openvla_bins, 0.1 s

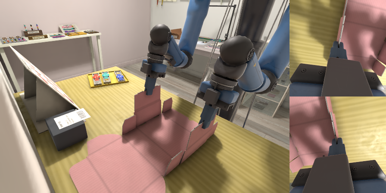R 15 -20 668, -19 93 32, -65 -36 67, 2. L 185 83 501, -24 90 36, -66 -42 63, 2. Base. Camera 467, 2 -86 -51

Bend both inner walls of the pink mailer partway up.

130 129 125 131 127 130 65 126 127 130 125 130 125 65 128 128 128
